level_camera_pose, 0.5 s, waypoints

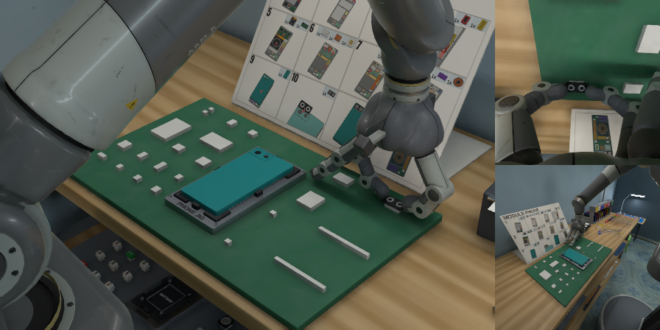R 198 668 906, 0 100 0, -70 0 72, 26, tips 0 -27 158, 30 120 161, 0 22 159, -30 119 162. Base. Camera 692, -1 55 83, 100 2 0
R550667477500600500430500572026t500500500i500500500m500500500r500500500 B500500500

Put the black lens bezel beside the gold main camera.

R549665477500600500430500572024t500501500i500499501m500498500r500502498
